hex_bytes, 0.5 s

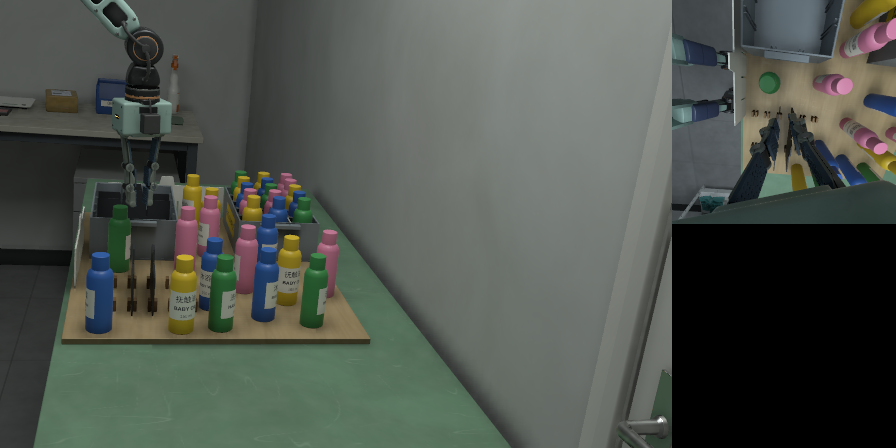R -333 421 1514, 1 100 2, 82 -2 57, 20. Base. Camera 609, 3 28 96, 99 -11 0

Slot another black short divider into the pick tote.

45E64B8C47F47EEBFCDAE800800800
